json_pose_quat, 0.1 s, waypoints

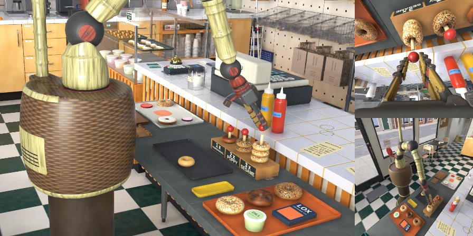R 661 -320 1054, 49 -28 -83, 49 87 0, 29. Base. Camera -839 -1325 1674, 67 67 -33, 71 -70 4
{"arm": {"position": [0.661, -0.320, 1.054], "rotation": [0.285, 0.245, 0.924, -0.075], "gripper": 0.029}, "base": [0.000, 0.000, 0.000]}

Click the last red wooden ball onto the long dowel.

{"arm": {"position": [0.661, -0.321, 1.053], "rotation": [0.284, 0.245, 0.924, -0.075], "gripper": 0.000}}
